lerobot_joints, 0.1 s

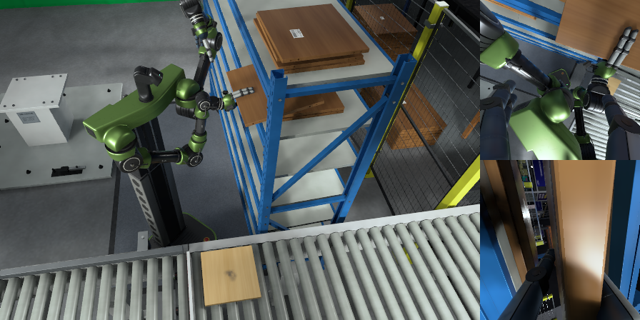R joints -71 53 116 -19 -101 5, 372 371 799, 60 73 31, -19 -25 95, 11, tips 0 -14 156, 12 15 157, -12 14 156. L joints 104 122 97 -36 111 23, 133 332 965, 7 10 -99, 88 -47 1, 126, tips 0 75 145, 12 -74 147, -12 -74 147. Torso joints 816. Camera 1127 -740 1864, -38 52 -76, 81 59 0
{"right_j1.pos": -70.9, "right_j2.pos": 52.8, "right_j3.pos": 115.6, "right_j4.pos": -18.9, "right_j5.pos": -100.6, "right_j6.pos": 4.7, "right_grip.pos": 9, "right_thumb_x.pos": 0.0, "right_thumb_y.pos": -13.8, "right_thumb_z.pos": 155.6, "right_index_x.pos": 11.5, "right_index_y.pos": 14.5, "right_index_z.pos": 156.5, "right_middle_x.pos": -11.5, "right_middle_y.pos": 14.4, "right_middle_z.pos": 156.4, "left_j1.pos": 104.4, "left_j2.pos": 121.5, "left_j3.pos": 97.0, "left_j4.pos": -35.9, "left_j5.pos": 111.2, "left_j6.pos": 22.8, "left_grip.pos": 100, "left_thumb_x.pos": 0.0, "left_thumb_y.pos": 75.2, "left_thumb_z.pos": 145.4, "left_index_x.pos": 11.5, "left_index_y.pos": -74.1, "left_index_z.pos": 146.5, "left_middle_x.pos": -11.5, "left_middle_y.pos": -74.1, "left_middle_z.pos": 146.5, "t1.pos": 815.8}

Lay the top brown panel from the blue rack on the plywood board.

{"right_j1.pos": -69.3, "right_j2.pos": 46.1, "right_j3.pos": 119.7, "right_j4.pos": -14.0, "right_j5.pos": -83.4, "right_j6.pos": 3.6, "right_grip.pos": 0, "right_thumb_x.pos": 0.0, "right_thumb_y.pos": 58.1, "right_thumb_z.pos": 107.2, "right_index_x.pos": 11.5, "right_index_y.pos": -18.8, "right_index_z.pos": 144.1, "right_middle_x.pos": -11.5, "right_middle_y.pos": -18.9, "right_middle_z.pos": 144.1, "left_j1.pos": 104.8, "left_j2.pos": 121.6, "left_j3.pos": 97.1, "left_j4.pos": -35.7, "left_j5.pos": 110.8, "left_j6.pos": 22.7, "left_grip.pos": 100, "left_thumb_x.pos": 0.0, "left_thumb_y.pos": 75.2, "left_thumb_z.pos": 145.4, "left_index_x.pos": 11.5, "left_index_y.pos": -74.1, "left_index_z.pos": 146.5, "left_middle_x.pos": -11.5, "left_middle_y.pos": -74.1, "left_middle_z.pos": 146.5, "t1.pos": 816.3}
